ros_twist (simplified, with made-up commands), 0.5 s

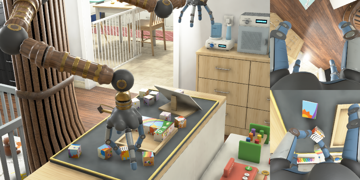R 638 -539 62, -1 1 -100, 80 60 0, 36, tips 0 -28 179, 132 0 169, 0 28 179, -132 0 168. L 574 754 290, 0 0 -100, 0 -100 0, 195, tips 0 110 179, 110 0 179, 0 -110 179, -110 0 179. Base. Camera 1180 -1656 801, -38 85 -37, 92 39 -4

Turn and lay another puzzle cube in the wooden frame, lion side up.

right_twist: {linear: {x: 0.050, y: 0.061, z: 0.000}, angular: {x: 0.02, y: 0.00, z: -1.31}}
right_gripper: {position: 0.021}
right_thumb: {thumb_x: 0.000, thumb_y: 0.000, thumb_z: 0.000}
right_index: {index_x: 0.000, index_y: 0.000, index_z: 0.000}
right_middle: {middle_x: 0.000, middle_y: 0.000, middle_z: 0.000}
right_ring: {ring_x: 0.000, ring_y: 0.000, ring_z: 0.000}
left_twist: {linear: {x: 0.000, y: 0.001, z: -0.001}, angular: {x: 0.00, y: 0.00, z: 0.00}}
left_gripper: {position: 0.195}
left_thumb: {thumb_x: 0.000, thumb_y: 0.000, thumb_z: 0.000}
left_index: {index_x: 0.000, index_y: 0.000, index_z: 0.000}
left_middle: {middle_x: 0.000, middle_y: 0.000, middle_z: 0.000}
left_ring: {ring_x: 0.000, ring_y: 0.000, ring_z: 0.000}
cmd_vel: {linear: {x: 0.000, y: 0.000}, angular: {z: 0.000}}
